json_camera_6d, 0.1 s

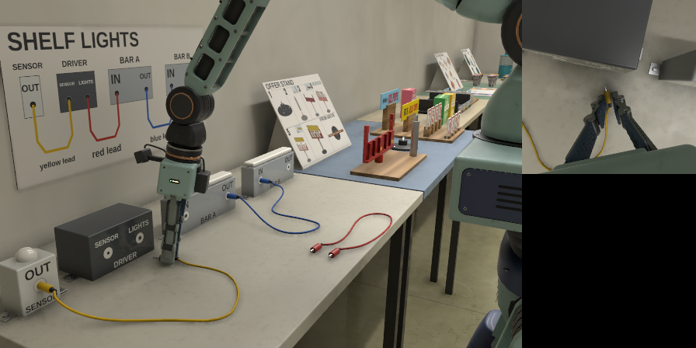R -172 144 964, -18 95 27, 8 -26 96, 16. Base. Camera 1200, 0 -96 -27
{"arm": {"position": [-0.172, 0.144, 0.964], "rotation": [-0.981, -0.190, 0.027, 0.077, -0.265, 0.961], "gripper": 0.016}, "base": [0.000, 0.000, 0.000]}

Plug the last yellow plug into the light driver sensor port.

{"arm": {"position": [-0.172, 0.145, 0.963], "rotation": [-0.981, -0.190, 0.028, 0.079, -0.263, 0.962], "gripper": 0.000}, "base": [0.000, 0.000, 0.000]}
